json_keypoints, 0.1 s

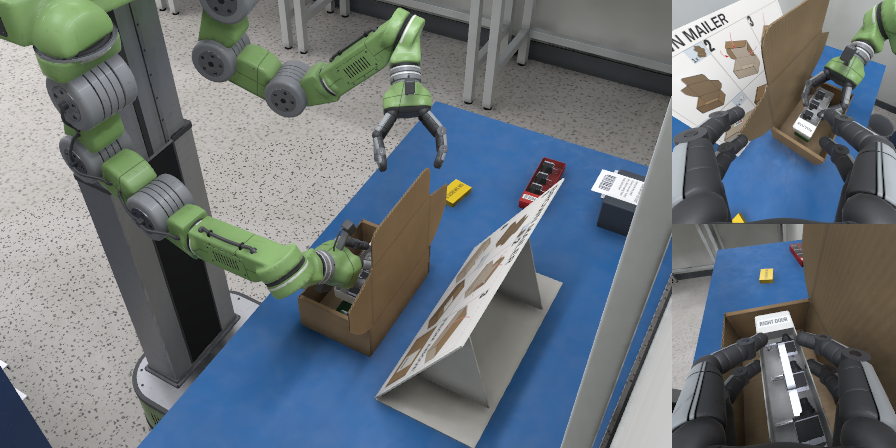R 531 -38 105, 17 80 -58, 98 -21 -1, 30, tips 18 -25 145, 18 21 144, -18 33 146, -18 -34 147. L 537 107 249, 43 -65 -62, -84 -54 -2, 89, tips 18 52 147, 18 -52 147, -18 -52 147, -18 52 147. Base. Camera 1041 -869 1180, -41 58 -71, 85 53 -5
{"right": {"points": [510.7, -134.2, 174.6, 506.2, -33.0, 105.5, 555.2, -43.4, 105.2], "thumb": [18.4, -24.8, 144.8], "index": [18.4, 21.4, 144.5], "middle": [-18.4, 33.0, 146.2], "ring": [-18.4, -33.9, 146.5]}, "left": {"points": [485.2, 185.5, 323.2, 491.0, 77.7, 247.7, 582.6, 136.1, 249.4], "thumb": [18.4, 52.3, 146.7], "index": [18.4, -52.3, 146.8], "middle": [-18.4, -52.1, 146.7], "ring": [-18.4, 51.9, 146.6]}, "base": [0.0, 0.0, 0.000]}

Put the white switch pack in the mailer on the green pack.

{"right": {"points": [513.2, -135.7, 147.2, 509.6, -34.2, 78.6, 557.7, -44.5, 78.5], "thumb": [18.4, -24.6, 144.7], "index": [18.4, 20.5, 143.7], "middle": [-18.4, 20.9, 144.2], "ring": [-18.4, -21.2, 144.4]}, "left": {"points": [485.6, 185.4, 323.1, 491.1, 77.6, 247.5, 583.1, 136.2, 249.3], "thumb": [18.4, 52.4, 146.7], "index": [18.4, -52.7, 146.8], "middle": [-18.4, -52.4, 146.6], "ring": [-18.4, 52.3, 146.6]}}
